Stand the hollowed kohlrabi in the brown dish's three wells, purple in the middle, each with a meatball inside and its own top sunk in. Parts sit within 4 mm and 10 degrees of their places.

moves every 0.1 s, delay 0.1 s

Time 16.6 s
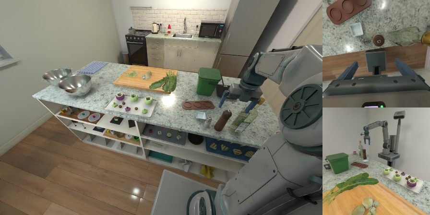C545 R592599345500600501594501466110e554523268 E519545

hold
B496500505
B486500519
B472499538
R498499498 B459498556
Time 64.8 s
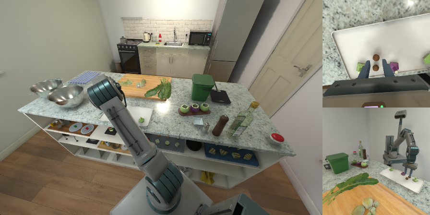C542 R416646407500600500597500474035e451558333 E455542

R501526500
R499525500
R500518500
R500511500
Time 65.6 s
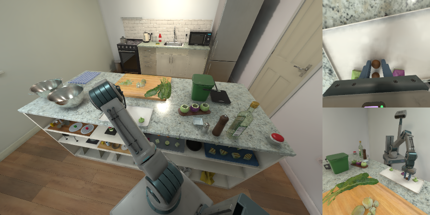C542 R416658407500600500596500473030e449562335 E455542

R500500500500500500497
R500500500500500500496
hold
R500500500500500500497
hold
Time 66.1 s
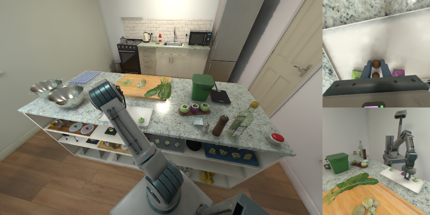C542 R416658407500600500596500473025e449562335 E455542

hold
R500495500
R501486500
R510476501
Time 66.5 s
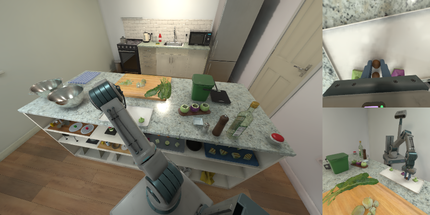C542 R416656407500600500596500473024e450561335 E455542

R527470502500499500500
R544473503
R555480504500499500500e524477495
R559488504500498500500
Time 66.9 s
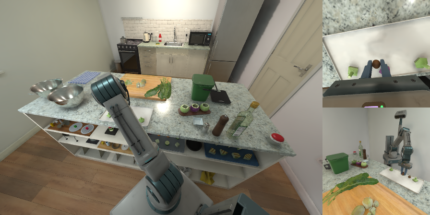C542 R431645408500600500597501475024e458552332 E455542

R560492504
R561494504499499500500
R561494504499499500500
R561494504
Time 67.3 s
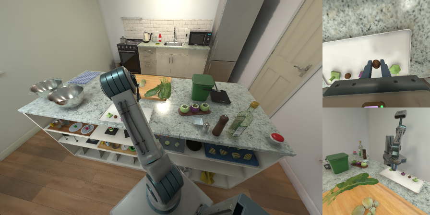C542 R456642410499600500597501477024e469545332 E455542

R561494504500498500500
R561494504
R560494504
R560494504500499499500
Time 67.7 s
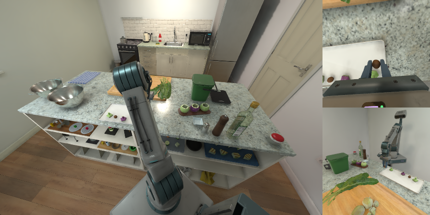C542 R480640411499600500598501478024e480542333 E455542

R560494503
R561494503500498500500
R561494504
R561494504500499500500
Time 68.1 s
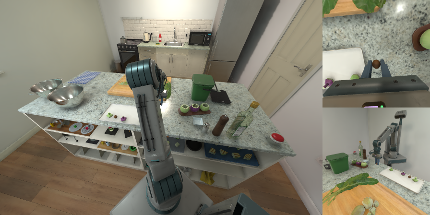C542 R505638413499600500598501481024e490541335 E455542

R560495504500499499500
R560495503
R560494504500499500500
R560495504500498500500
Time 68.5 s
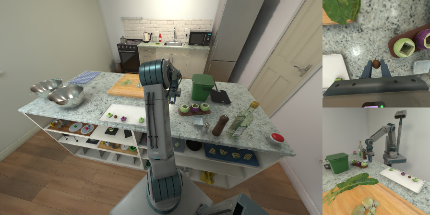C542 R529635414500600500598501482024e500542339 E455542

R559497503
R549501502
R533506502500499500500
R517508502
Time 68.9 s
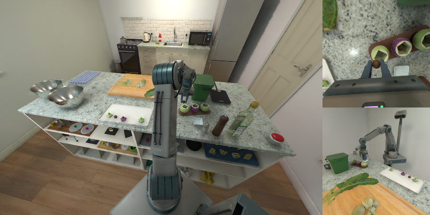C542 R549636415499600500599501484024e509546344 E455542

hold
R501501500
hold
hold
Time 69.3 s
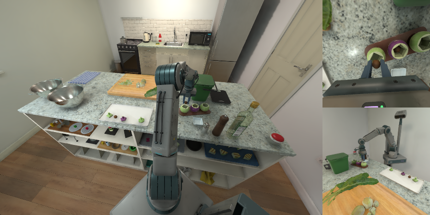C542 R551637415500600500599500484024e510547344 E455542

R499509499
R499517498
R499518498
R500513499
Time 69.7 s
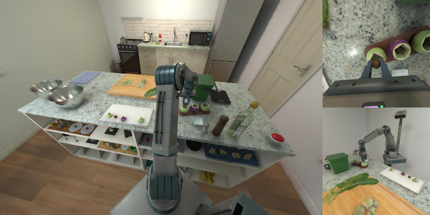C542 R551642415500600500599500484024e510548345 E455542

R500508499
R500506500
hold
hold
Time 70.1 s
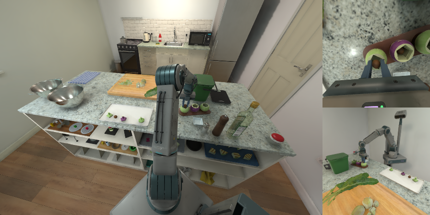C542 R551645414500600500599500484024e510549346 E455542

hold
R500500500500500500511
hold
hold
hold
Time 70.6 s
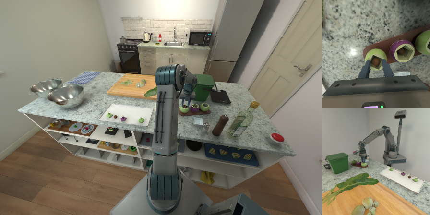C542 R551645415500600500599500484035e510549346 E455542

R500498500
R500493500
R498487499
R488479498501500500500
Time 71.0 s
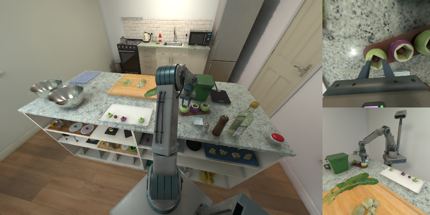C542 R550642414500600500599500484035e510548345 E455542

R475475497501499500500
R458480495502499500500e476483481
R447490493502499499500
R440498493502498499500
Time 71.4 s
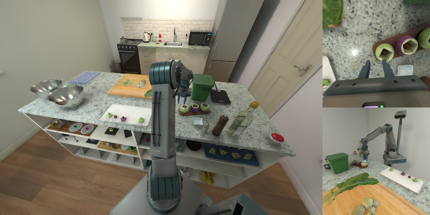C542 R536635413500600503599500485035e502542338 E455542

R440502492502498500500
R441504492502498500500
R440504492
R439503492502499500500
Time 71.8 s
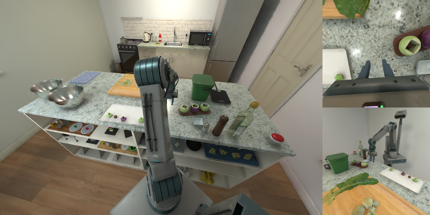C542 R511636410500600505599500488035e492537331 E455542

R439504493502499500500
R440504492502498500500
R439504492502498500500
R440504492502498500500
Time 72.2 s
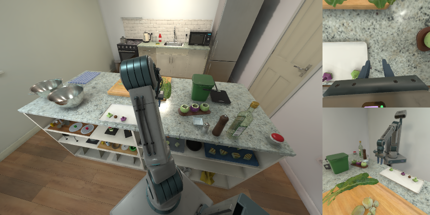C542 R487638407501600508600500490035e484536326 E455542

R440504492502498500500
R440504493502498500500
R439503493502499500500
R440503492502499500500
